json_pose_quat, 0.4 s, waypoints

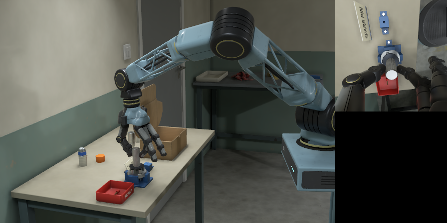R 723 9 123, -4 1 -100, -94 35 4, 25, tips 0 -25 175, 30 100 175, 0 23 178, -30 94 176. Camera 410 1444 641, 13 -96 -24, -99 -12 -3
{"arm": {"position": [0.723, 0.009, 0.123], "rotation": [0.013, 0.572, -0.820, -0.017], "gripper": 0.025, "thumb": [0.000, -0.025, 0.175], "index": [0.030, 0.100, 0.175], "middle": [0.000, 0.023, 0.178], "ring": [-0.030, 0.094, 0.176]}}

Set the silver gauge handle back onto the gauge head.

{"arm": {"position": [0.723, 0.010, 0.120], "rotation": [0.013, 0.577, -0.816, -0.017], "gripper": 0.029, "thumb": [0.000, -0.028, 0.175], "middle": [0.000, 0.025, 0.177], "ring": [-0.030, 0.095, 0.176]}}
